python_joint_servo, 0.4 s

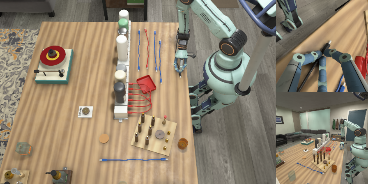R joints 41 50 132 -116 -42 46, 227 -51 16, 6 67 -74, 89 30 34, 6, tips 0 -9 146, 12 7 148, -9 7 147. Torso joints 285. Base. Camera 505 965 1469, 1 -50 -87, -100 -1 0
arm.servo_j([0.709, 0.880, 2.305, -2.017, -0.734, 0.798])
arm.gripper.move(0.006)
arm.move_thumb(0.000, -0.009, 0.146)
arm.move_index(0.012, 0.007, 0.148)
arm.move_middle(-0.009, 0.007, 0.147)
torso.move(0.285)
base.move(0.000, 0.000, 0.000)

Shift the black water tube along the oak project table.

arm.servo_j([0.705, 0.865, 2.312, -2.014, -0.735, 0.801])
arm.gripper.move(0.000)
arm.move_thumb(0.000, -0.001, 0.142)
arm.move_index(0.001, 0.000, 0.140)
arm.move_middle(0.004, -0.002, 0.139)
